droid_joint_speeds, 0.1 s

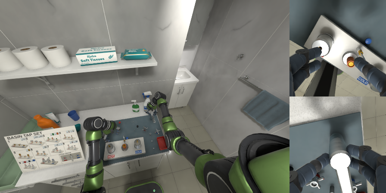R joints 3 31 68 38 -96 98, 662 -193 1015, 0 -5 -100, -11 -99 5, 24, tips 0 -20 144, 12 22 146, -12 22 147. L joints -3 4 124 31 -105 135, 465 152 1099, -4 6 -100, 46 -88 -7, 52, tips 0 35 146, 12 -34 147, -12 -34 147. Torso joints 781. Base. Camera 117 -17 1792, 71 -14 -69, -19 -98 0

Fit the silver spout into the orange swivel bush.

[-0.01, 0.01, 0.39, 0.03, -0.31, 0.26, 0.93, 0.000, 0.000, 0.000, 0.000, 0.000, 0.000, 0.000, 0.000, 0.000, 0.49, -0.24, -0.20, 0.14, 0.33, -0.38, 0.58, 0.000, 0.000, 0.000, 0.000, 0.000, 0.000, 0.000, 0.000, 0.000, 0.000, 0.000, 0.000, 0.00]
